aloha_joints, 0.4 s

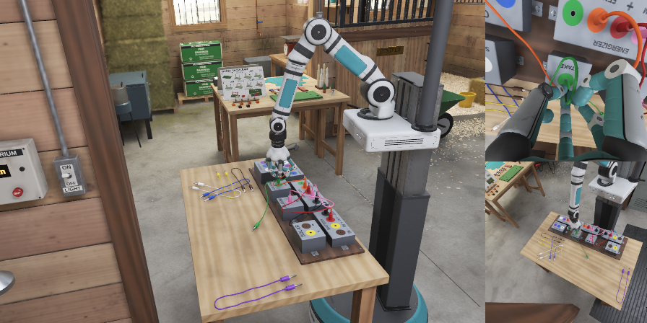R joints 4 40 123 0 17 -64, 472 -27 116, 0 0 -100, 50 87 0, 1, tips 0 -10 147, 26 -8 108, 4 7 146, -6 6 145, -26 -8 108. Torso joints 882. Base. Camera 642 1468 891, -1 -91 -42, -100 3 -5
[0.068, 0.694, 2.149, -0.003, 0.298, -1.111, 0.01, 0.000, -0.010, 0.147, 0.026, -0.008, 0.108, 0.004, 0.007, 0.146, -0.006, 0.006, 0.145, -0.026, -0.008, 0.108, 0.882, 0.000, 0.000, 0.000]

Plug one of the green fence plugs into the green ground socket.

[0.068, 0.747, 2.131, -0.002, 0.263, -1.111, 0.00, 0.000, 0.002, 0.140, 0.026, -0.008, 0.108, -0.007, -0.006, 0.134, 0.010, -0.002, 0.135, -0.026, -0.008, 0.108, 0.881, 0.000, 0.000, 0.000]
